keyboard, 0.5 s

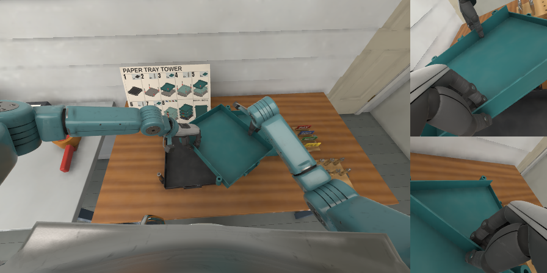R 196 562 399, -21 98 -2, 76 18 63, 0, tips 15 39 124, 24 52 125, 7 52 124. L -46 559 326, 9 98 -15, -78 -2 -62, 0, tips 16 -40 124, 25 -53 126, 6 -53 124. Base. Camera 716, 0 83 56, 100 0 0

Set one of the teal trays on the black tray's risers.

R> middle 0 0 1 L> thumb 1 -1 0 index 0 1 0 B -13 127 -10.9
